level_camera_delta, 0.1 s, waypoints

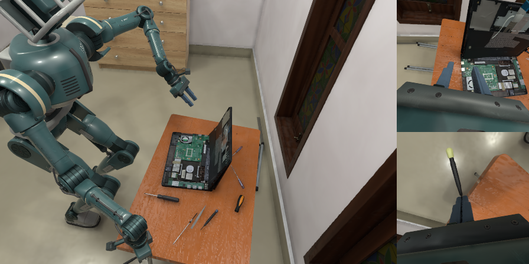R -154 1013 377, 0 100 0, -54 0 84, 1. L 14 857 1061, 67 71 -23, -33 0 -95, 40. Base. Camera 1069, 4 71 70, 100 -5 0

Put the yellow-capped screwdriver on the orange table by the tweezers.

R500500500499500500499 L500501500500500501500 B500504652
